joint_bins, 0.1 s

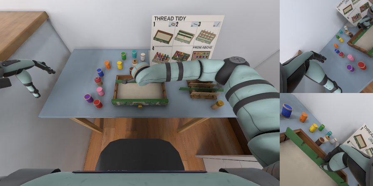R joints 81 32 -80 105 67 -101 128, 496 1 70, 5 2 -100, 100 -2 5, 0, tips 13 32 105, 18 43 106, 3 44 106. L joints -25 95 54 143 109 -89 80, 339 323 258, 0 0 -100, -100 0 0, 81, tips 13 10 103, 18 -89 104, 3 -89 105. Torso joints 242. Base. Head 0 52. Camera 132 2 532, 52 0 -86, 0 -100 0

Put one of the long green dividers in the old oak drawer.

127 128 127 127 127 129 128 0 128 128 128 128 128 128 128 128 128 128 128 128 128 128 128 128 255 128 128 128 128 128 128 128 128 128 128 128 128 128 128 128
